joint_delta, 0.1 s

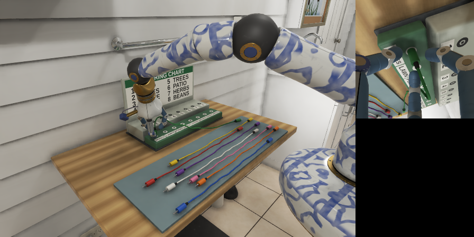R joints -52 59 -32 61 8 61 66, 605 297 68, 24 -26 -94, 79 -52 34, 35, tips 0 -27 147, 21 12 146, -22 12 147. Torso joints 516. Base. Camera -53 631 446, 76 -50 -42, -56 -83 -1

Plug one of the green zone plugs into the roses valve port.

R490466494508491527497501t500501499i501500500m499500500 B500500500
